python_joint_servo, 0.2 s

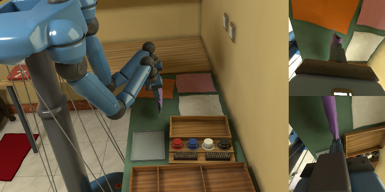R joints -56 24 90 -10 -108 -33, 396 182 927, 19 -2 -98, 98 -8 19, 2. L joints 29 1 121 6 -114 -121, 413 375 928, 19 -1 -98, 98 -9 19, 2. Torso joints 704. Base. Camera 345 -1132 1798, -1 84 -54, 100 -4 -9
right.servo_j([-0.973, 0.417, 1.573, -0.178, -1.891, -0.576])
right.gripper.move(0.002)
left.servo_j([0.507, 0.026, 2.118, 0.111, -1.983, -2.114])
left.gripper.move(0.002)
torso.move(0.704)
base.move(0.000, 0.000, 0.000)

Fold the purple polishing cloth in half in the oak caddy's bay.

right.servo_j([-0.973, 0.413, 1.560, -0.178, -1.876, -0.573])
left.servo_j([0.507, 0.019, 2.106, 0.110, -1.964, -2.116])
left.gripper.move(0.001)
torso.move(0.730)
